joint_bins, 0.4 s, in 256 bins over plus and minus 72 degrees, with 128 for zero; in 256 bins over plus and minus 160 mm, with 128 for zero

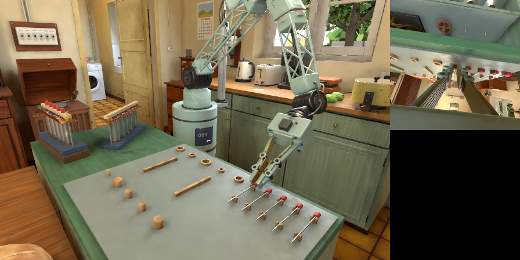R joints -6 48 109 -82 55 -29, 841 -185 38, 22 -79 -58, 96 27 0, 12. Torso joints 37. Base. Camera 1318 -637 426, -85 41 -34, 44 90 0

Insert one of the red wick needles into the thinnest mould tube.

131 119 126 153 134 105 11 128 128 128 128
